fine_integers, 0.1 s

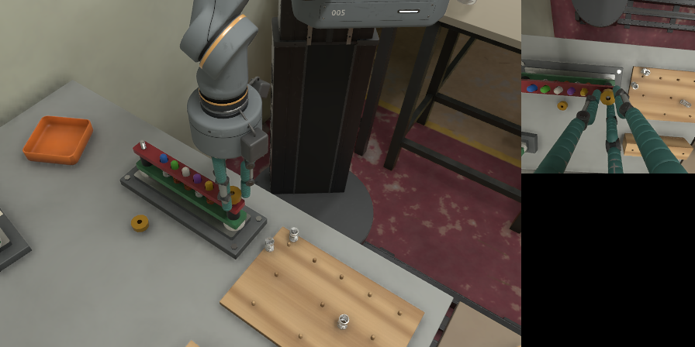R 465 -225 116, 0 0 -100, -17 99 0, 30. Base. Camera 940 -192 737, -64 2 -77, 3 100 0
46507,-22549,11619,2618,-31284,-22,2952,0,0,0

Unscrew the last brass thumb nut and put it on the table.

46470,-22540,11842,10496,-29570,-29,2069,10,12,-1
